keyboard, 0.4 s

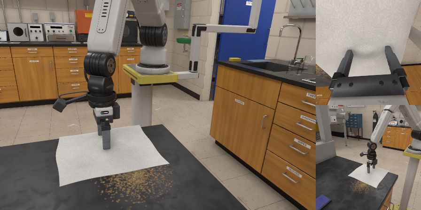R -131 280 518, 0 100 0, -38 0 92, 68. Camera 1194, 1 34 94, 100 -4 0

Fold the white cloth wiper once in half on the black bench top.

> d2 r25 w30 k8 l4 x11
